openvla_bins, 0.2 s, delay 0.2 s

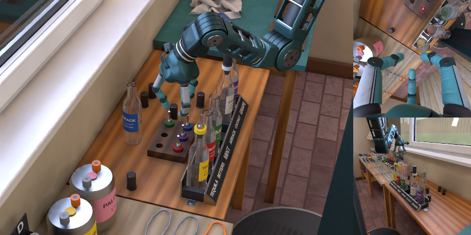R 5 -31 1485, -2 79 61, 98 14 -15, 42, tips 0 -30 153, 26 15 153, -25 15 153. Base. Camera 1174, 3 -80 -60

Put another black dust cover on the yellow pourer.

104 149 145 129 114 118 74 128 128 128 128 128 128 128 128 128 128 128 128
